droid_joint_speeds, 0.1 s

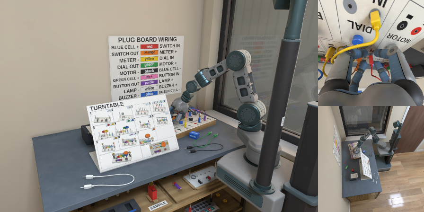R joints 28 -49 14 119 -5 18 -49, 625 108 65, 43 24 -87, 23 90 36, 32, tips 0 -25 158, 25 0 157, 0 26 158, -28 0 157. Torso joints 555. Base. Camera -467 866 610, 81 -49 -33, -51 -86 2

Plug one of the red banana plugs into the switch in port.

[-0.48, 0.51, 0.39, -0.94, 0.08, 1.38, 0.87, 0.81, 0.000, 0.000, 0.000, 0.000, 0.000, 0.000, 0.000, 0.000, 0.000, 0.011, 0.000, -0.001, 0.000, 0.000, 0.000, 0.00]
